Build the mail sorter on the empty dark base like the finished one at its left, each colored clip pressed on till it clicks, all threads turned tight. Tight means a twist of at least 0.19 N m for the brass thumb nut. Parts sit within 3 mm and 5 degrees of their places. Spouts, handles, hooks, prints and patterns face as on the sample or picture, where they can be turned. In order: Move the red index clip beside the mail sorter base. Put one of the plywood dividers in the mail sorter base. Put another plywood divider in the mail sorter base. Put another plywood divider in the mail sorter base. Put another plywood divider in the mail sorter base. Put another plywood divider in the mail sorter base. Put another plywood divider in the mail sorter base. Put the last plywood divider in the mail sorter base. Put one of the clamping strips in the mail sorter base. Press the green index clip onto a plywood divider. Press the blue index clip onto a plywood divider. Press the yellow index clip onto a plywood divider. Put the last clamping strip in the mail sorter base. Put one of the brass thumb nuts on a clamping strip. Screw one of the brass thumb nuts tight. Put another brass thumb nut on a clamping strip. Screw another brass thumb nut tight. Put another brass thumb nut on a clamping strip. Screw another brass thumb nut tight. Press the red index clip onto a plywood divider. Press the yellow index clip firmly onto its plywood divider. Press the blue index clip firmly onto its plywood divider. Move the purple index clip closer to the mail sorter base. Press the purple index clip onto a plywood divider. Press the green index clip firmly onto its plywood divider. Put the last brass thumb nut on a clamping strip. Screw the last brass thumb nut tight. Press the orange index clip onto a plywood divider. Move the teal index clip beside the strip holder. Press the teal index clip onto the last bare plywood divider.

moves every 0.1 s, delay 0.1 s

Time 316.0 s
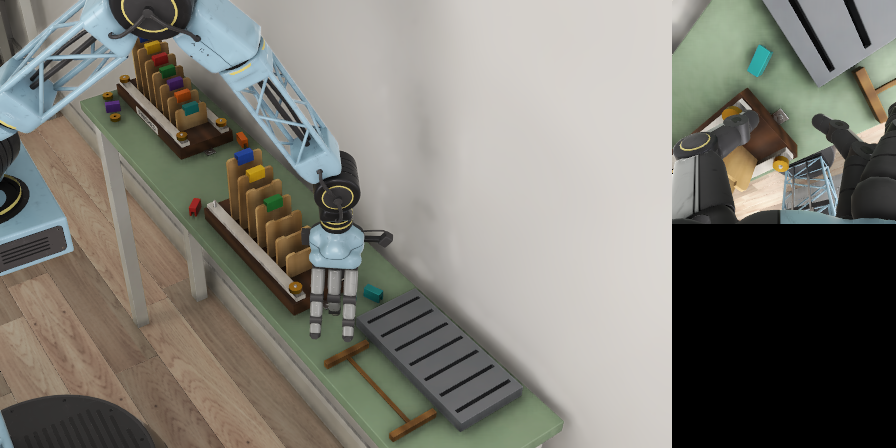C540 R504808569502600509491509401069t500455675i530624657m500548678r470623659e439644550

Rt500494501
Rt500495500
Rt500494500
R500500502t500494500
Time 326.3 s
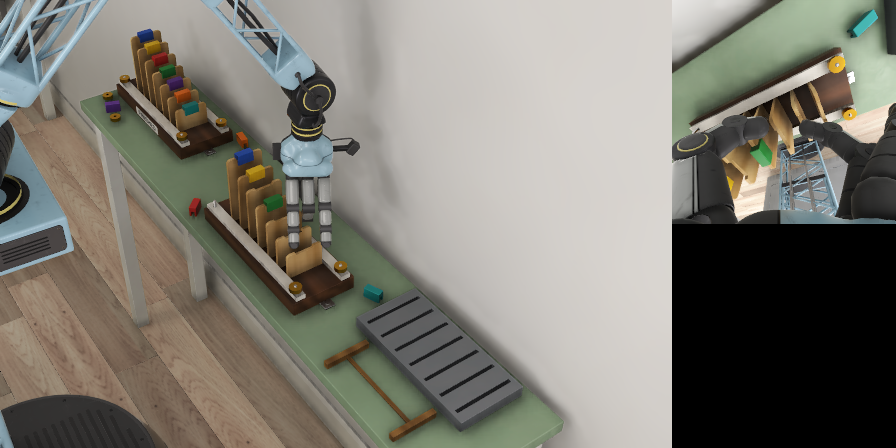C540 R487786607498600500514500401034t500470658i530625657m500528660r470622660e424629575

R474471529500481500500
R473471529500481499500
R471474530501481499500r500504496
R470479532501481500500r500503497
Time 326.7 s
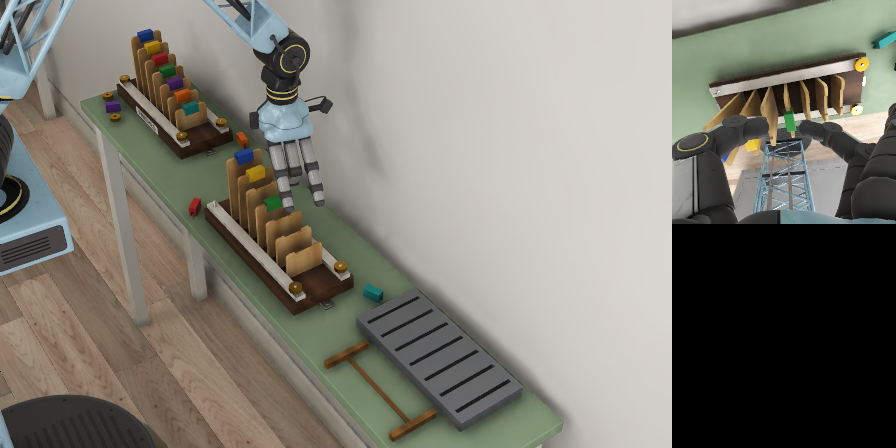C540 R474772621500600499542499409034t500470658i530625657m500528660r470622660e409619577

R468487535501481500500
R466494537500482500500e487495507
R465498537501483500500e491497508
R468500535501484500500r500503497e493498509
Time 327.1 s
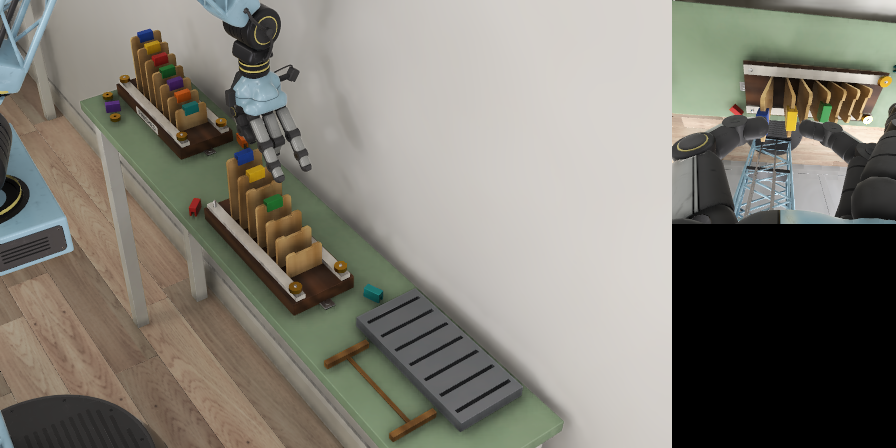C540 R460769636500600500564499423034t500470658i530625657m500528660r470621661e403616580

R475500527501487500500e495498508
R483500518501488500500e498499504
R492500508501477500500r500503497e504501496
R498500502500462500500e509503489
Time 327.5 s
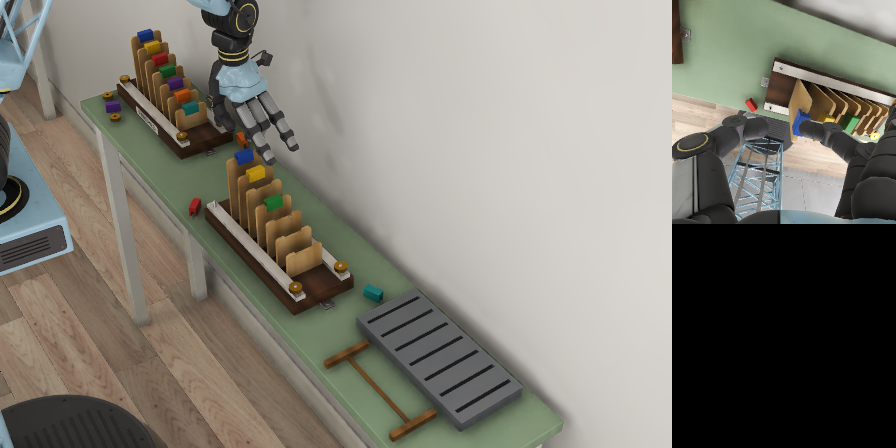C540 R453769644501600500577499436034t500470658i530625657m500528660r470620661e401616583

R500500499500453500500r500503497
R500500499500451500500r500503497
R500500500501450500500r500506494
R500500500500450500500e516507482
